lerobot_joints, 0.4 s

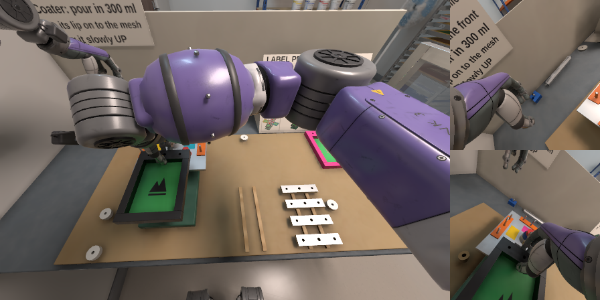R joints 119 -1 -89 105 56 -100 103, 429 144 154, -4 0 -100, 100 1 -4, 24, tips 16 28 124, 24 67 125, 7 67 125, -10 43 56. L joints 139 53 -109 69 102 -54 -1, 660 339 230, 0 0 -100, -96 26 0, 38, tips 15 -20 125, 24 -74 125, 6 -74 126, -10 -41 66. Torso joints 388. Base. Head -3 50. Camera 177 -3 463, 65 -3 -76, -4 -100 0
{"right_j1.pos": 119.2, "right_j2.pos": -1.3, "right_j3.pos": -89.3, "right_j4.pos": 105.0, "right_j5.pos": 55.9, "right_j6.pos": -99.8, "right_j7.pos": 102.5, "right_grip.pos": 25, "right_thumb_x.pos": 15.8, "right_thumb_y.pos": 27.9, "right_thumb_z.pos": 124.1, "right_index_x.pos": 24.1, "right_index_y.pos": 67.1, "right_index_z.pos": 124.7, "right_middle_x.pos": 6.9, "right_middle_y.pos": 67.0, "right_middle_z.pos": 124.8, "right_ring_x.pos": -10.0, "right_ring_y.pos": 42.9, "right_ring_z.pos": 55.6, "left_j1.pos": 138.9, "left_j2.pos": 52.6, "left_j3.pos": -108.6, "left_j4.pos": 68.8, "left_j5.pos": 102.2, "left_j6.pos": -54.3, "left_j7.pos": -1.0, "left_grip.pos": 40, "left_thumb_x.pos": 15.1, "left_thumb_y.pos": -20.3, "left_thumb_z.pos": 124.7, "left_index_x.pos": 24.2, "left_index_y.pos": -73.8, "left_index_z.pos": 125.4, "left_middle_x.pos": 6.4, "left_middle_y.pos": -73.6, "left_middle_z.pos": 125.5, "left_ring_x.pos": -9.8, "left_ring_y.pos": -40.5, "left_ring_z.pos": 66.1, "t1.pos": 388.1, "forward.pos": 0.0, "left.pos": 0.0, "turn_left.pos": 0.0, "pan.pos": -2.5, "tilt.pos": 49.7}

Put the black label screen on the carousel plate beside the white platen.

{"right_j1.pos": 118.6, "right_j2.pos": -1.2, "right_j3.pos": -89.7, "right_j4.pos": 104.9, "right_j5.pos": 55.4, "right_j6.pos": -99.4, "right_j7.pos": 102.6, "right_grip.pos": 10, "right_thumb_x.pos": 18.1, "right_thumb_y.pos": 54.4, "right_thumb_z.pos": 114.1, "right_index_x.pos": 22.2, "right_index_y.pos": 53.6, "right_index_z.pos": 120.7, "right_middle_x.pos": 6.0, "right_middle_y.pos": 53.4, "right_middle_z.pos": 119.8, "right_ring_x.pos": -10.0, "right_ring_y.pos": 42.5, "right_ring_z.pos": 55.9, "left_j1.pos": 138.9, "left_j2.pos": 52.6, "left_j3.pos": -108.6, "left_j4.pos": 68.8, "left_j5.pos": 102.2, "left_j6.pos": -54.3, "left_j7.pos": -1.0, "left_grip.pos": 40, "left_thumb_x.pos": 15.3, "left_thumb_y.pos": -20.1, "left_thumb_z.pos": 124.7, "left_index_x.pos": 24.2, "left_index_y.pos": -73.8, "left_index_z.pos": 125.4, "left_middle_x.pos": 6.4, "left_middle_y.pos": -73.7, "left_middle_z.pos": 125.5, "left_ring_x.pos": -9.8, "left_ring_y.pos": -40.5, "left_ring_z.pos": 66.2, "t1.pos": 388.1, "forward.pos": -0.1, "left.pos": -0.2, "turn_left.pos": 0.0, "pan.pos": -2.6, "tilt.pos": 49.7}
